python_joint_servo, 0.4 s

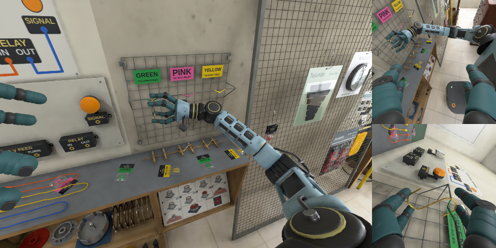R joints 38 54 -22 92 135 -43 -86, 603 -217 280, 55 83 7, -35 16 92, 79, tips 19 -50 131, 19 45 132, -19 49 131, -19 -47 131. L joints 94 38 -36 112 -62 88 -92, 334 33 429, 8 -77 -63, -100 -2 -9, 112, tips 19 66 131, 19 -66 131, -19 -66 131, -19 66 131. Torso joints 622. Base. Head -33 32. Camera 128 -50 524, 71 -46 -54, -55 -84 0
right.servo_j([0.655, 0.949, -0.375, 1.613, 2.348, -0.757, -1.503])
right.gripper.move(0.079)
right.move_thumb(0.019, -0.050, 0.131)
right.move_index(0.019, 0.045, 0.132)
right.move_middle(-0.019, 0.049, 0.131)
right.move_ring(-0.019, -0.047, 0.131)
left.servo_j([1.641, 0.669, -0.624, 1.957, -1.075, 1.536, -1.614])
left.gripper.move(0.112)
left.move_thumb(0.019, 0.066, 0.131)
left.move_index(0.019, -0.066, 0.131)
left.move_middle(-0.019, -0.066, 0.131)
left.move_ring(-0.019, 0.066, 0.131)
torso.move(0.622)
base.move(0.000, 0.000, 0.000)
head.move(-0.580, 0.564)

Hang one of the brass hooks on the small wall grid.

right.servo_j([0.646, 0.953, -0.390, 1.608, 2.370, -0.744, -1.536])
right.gripper.move(0.077)
right.move_thumb(0.019, -0.047, 0.131)
right.move_middle(-0.019, 0.044, 0.131)
right.move_ring(-0.019, -0.045, 0.132)
left.servo_j([1.643, 0.667, -0.624, 1.954, -1.075, 1.537, -1.614])
torso.move(0.621)
